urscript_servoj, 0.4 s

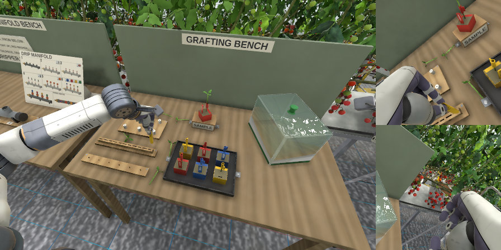R joints 65 72 -55 127 31 -89 74, 549 -376 344, 35 -19 -92, 81 -43 40, 16, tips 17 25 107, 17 69 108, 6 43 74, -10 40 66, -22 39 60. L joints 47 60 -50 116 48 -77 49, 532 278 181, -7 -1 -100, -100 -2 7, 0, tips 15 -41 125, 16 -54 126, 7 -44 66, -10 -41 59, -21 -41 54. Torso joints 771. Base. Head 15 45. Camera 129 21 665, 68 18 -71, 26 -97 0
servoj([1.1292, 1.2498, -0.9641, 2.2130, 0.5380, -1.5548, 1.2933]) # right
rq_move(213) # right
set_thumb([0.017, 0.025, 0.107]) # right
set_index([0.017, 0.069, 0.108]) # right
set_middle([0.006, 0.043, 0.074]) # right
set_ring([-0.010, 0.040, 0.066]) # right
set_little([-0.022, 0.039, 0.060]) # right
servoj([0.8249, 1.0530, -0.8782, 2.0266, 0.8429, -1.3402, 0.8599]) # left
rq_move(255) # left
set_thumb([0.015, -0.041, 0.125]) # left
set_index([0.016, -0.054, 0.126]) # left
set_middle([0.007, -0.044, 0.066]) # left
set_ring([-0.010, -0.041, 0.059]) # left
set_little([-0.021, -0.041, 0.054]) # left
set_torso([0.771])
set_base([0.000, 0.000, 0.0000])
set_head([0.2580, 0.7839])

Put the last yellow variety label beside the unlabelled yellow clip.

servoj([1.1292, 1.2513, -0.9635, 2.2128, 0.5393, -1.5529, 1.2932]) # right
rq_move(212) # right
set_index([0.017, 0.068, 0.108]) # right
set_little([-0.021, 0.039, 0.060]) # right
servoj([0.9586, 0.7371, -1.0021, 2.1104, 0.7185, -1.6717, 1.1093]) # left
set_thumb([0.016, -0.048, 0.122]) # left
set_index([0.017, -0.047, 0.123]) # left
set_ring([-0.010, -0.041, 0.060]) # left
